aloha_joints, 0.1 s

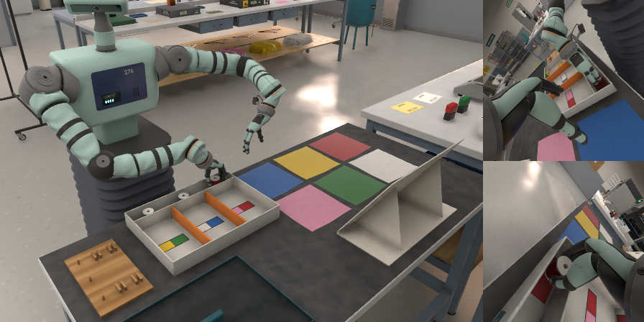R joints 52 -1 -68 76 69 -65 5, 318 206 43, 0 0 -100, 1 100 0, 28, tips 13 18 104, 18 59 105, 4 59 105. L joints 16 77 -17 107 131 -79 -37, 381 337 176, 0 0 -100, -22 98 0, 81, tips 13 10 103, 18 -89 104, 3 -89 105. Torso joints 315. Base. Camera 1342 -539 856, -66 56 -50, 65 76 0
[0.275, 1.351, -0.297, 1.869, 2.282, -1.386, -0.638, 1.00, 0.013, 0.010, 0.103, 0.018, -0.089, 0.104, 0.003, -0.089, 0.105, 0.902, -0.022, -1.179, 1.335, 1.196, -1.131, 0.089, 0.35, 0.013, 0.018, 0.104, 0.018, 0.059, 0.105, 0.004, 0.059, 0.105, 0.315, 0.000, 0.000, 0.000]

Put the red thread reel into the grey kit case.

[0.275, 1.350, -0.298, 1.868, 2.281, -1.386, -0.638, 1.00, 0.013, 0.010, 0.103, 0.018, -0.089, 0.104, 0.003, -0.089, 0.105, 0.930, -0.013, -1.222, 1.319, 1.208, -1.079, 0.092, 0.17, 0.015, 0.037, 0.099, 0.017, 0.046, 0.102, 0.003, 0.053, 0.103, 0.315, 0.000, 0.000, 0.000]
